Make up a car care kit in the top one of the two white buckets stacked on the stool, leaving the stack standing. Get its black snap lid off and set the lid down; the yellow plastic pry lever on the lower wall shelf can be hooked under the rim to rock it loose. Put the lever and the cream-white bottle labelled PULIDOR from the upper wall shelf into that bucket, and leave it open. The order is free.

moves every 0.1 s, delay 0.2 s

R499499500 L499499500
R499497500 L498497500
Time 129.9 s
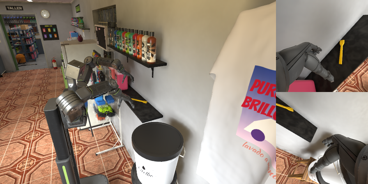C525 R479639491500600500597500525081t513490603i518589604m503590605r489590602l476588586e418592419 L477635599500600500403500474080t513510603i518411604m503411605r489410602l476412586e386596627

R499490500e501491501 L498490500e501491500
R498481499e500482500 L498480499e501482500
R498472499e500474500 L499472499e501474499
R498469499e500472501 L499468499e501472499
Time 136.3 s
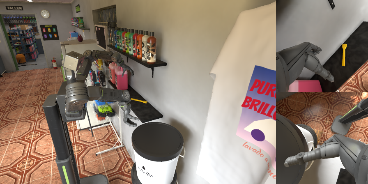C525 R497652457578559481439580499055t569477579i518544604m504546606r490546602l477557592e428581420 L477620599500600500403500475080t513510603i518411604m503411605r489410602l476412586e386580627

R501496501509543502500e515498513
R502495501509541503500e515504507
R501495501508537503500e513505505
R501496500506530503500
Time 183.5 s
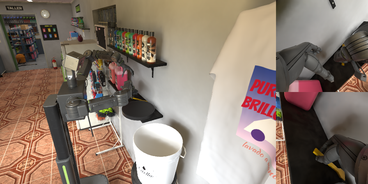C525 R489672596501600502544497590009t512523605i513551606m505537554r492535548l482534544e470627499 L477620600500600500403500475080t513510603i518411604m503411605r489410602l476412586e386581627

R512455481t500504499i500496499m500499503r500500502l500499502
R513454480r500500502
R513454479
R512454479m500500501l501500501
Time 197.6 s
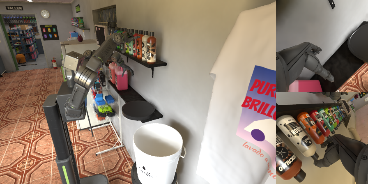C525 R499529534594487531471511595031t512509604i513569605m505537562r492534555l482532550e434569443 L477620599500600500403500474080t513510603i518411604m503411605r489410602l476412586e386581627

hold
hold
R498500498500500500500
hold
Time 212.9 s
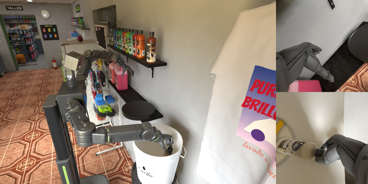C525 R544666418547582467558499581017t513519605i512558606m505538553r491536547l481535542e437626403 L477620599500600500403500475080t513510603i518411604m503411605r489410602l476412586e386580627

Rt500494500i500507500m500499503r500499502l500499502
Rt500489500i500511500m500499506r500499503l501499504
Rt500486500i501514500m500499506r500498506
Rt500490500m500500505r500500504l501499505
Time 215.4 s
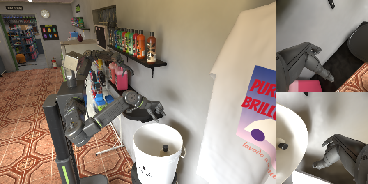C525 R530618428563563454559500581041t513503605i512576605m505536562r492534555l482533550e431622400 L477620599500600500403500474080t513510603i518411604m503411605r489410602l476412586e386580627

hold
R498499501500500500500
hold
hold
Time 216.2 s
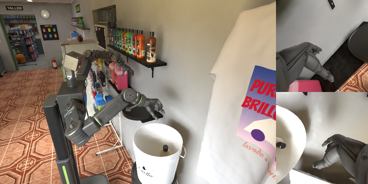C525 R529616429564561453559500581041t513503605i512576605m505536562r492534555l482533550e430622400 L477620599500600500403500474080t513510603i518411604m503411605r489410602l476412586e386580627

hold
hold
hold
hold
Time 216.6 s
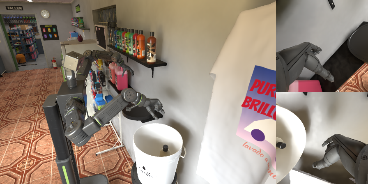C525 R529616429564561453559500581041t513503605i512576605m505536562r492534555l482533550e430622400 L477620599500600500403500474080t513510603i518411604m503411605r489410602l476412586e386580627

done
